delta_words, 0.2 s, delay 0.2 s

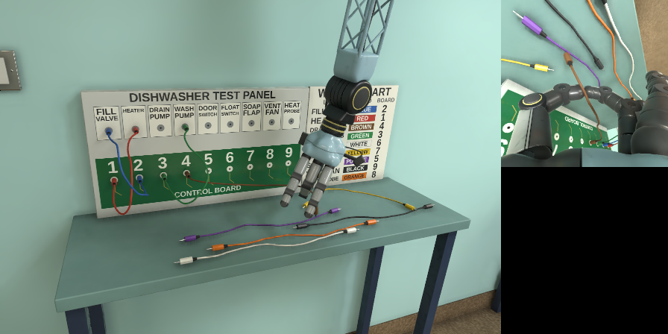R 152 372 830, -30 95 -1, -31 -11 -95, 0, tips 0 -11 158, 30 110 168, 0 7 160, -30 111 167. Camera 450, 1 34 94, 100 -3 0

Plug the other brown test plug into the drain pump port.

R right 13 down 40 open 15t500488500i500509494m500513500r500508494
